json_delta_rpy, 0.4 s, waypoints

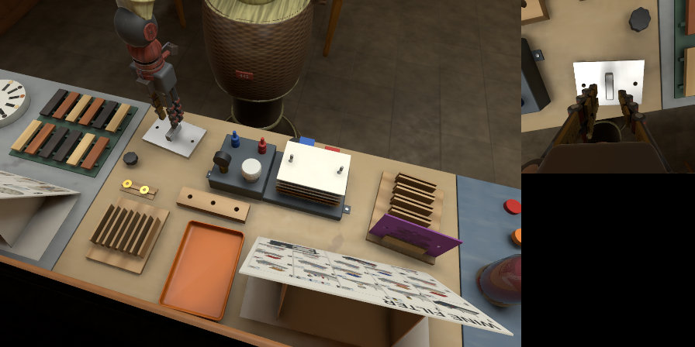R 475 -145 99, 1 0 -100, -19 -98 -1, 36. Base. Camera 983 227 785, -49 -10 -87, -23 97 2

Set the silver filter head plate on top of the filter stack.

{"arm": {"position": {"x": -1.0, "y": -3.8, "z": -58.9}, "rotation": {"roll": -0.3, "pitch": -0.1, "yaw": -0.2}}}
